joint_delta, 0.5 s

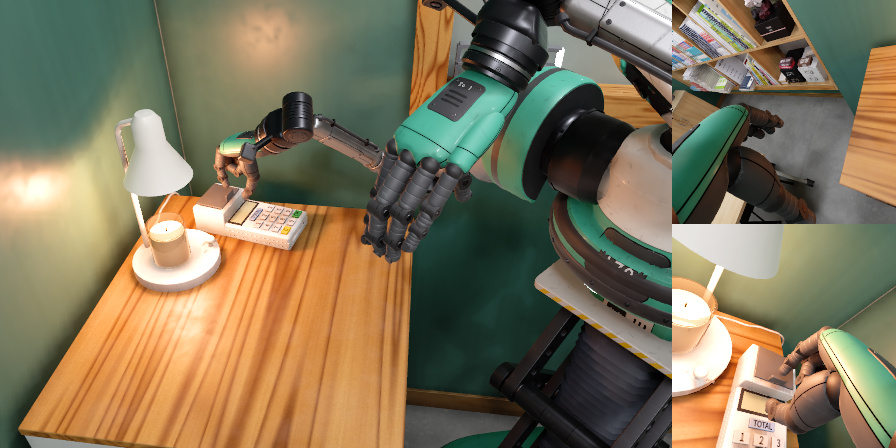R joints -2 43 41 120 11 -101 46, 361 -604 105, 7 -17 -98, 35 -92 18, 18, tips 15 24 124, 15 70 126, 6 43 74, -10 40 66, -22 39 59. L joints 139 10 -84 87 -86 97 -102, 422 -83 377, 0 0 -100, -100 0 0, 96, tips 15 12 123, 21 -106 124, 4 -106 125, -13 -107 122, -28 -104 102. Torso joints 241. Camera 755 223 707, -48 -63 -61, -79 61 -1

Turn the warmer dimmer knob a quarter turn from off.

R476494541512526512469499t500499500i500499499m500500500r500500500l501499501 L499501499502499499501500
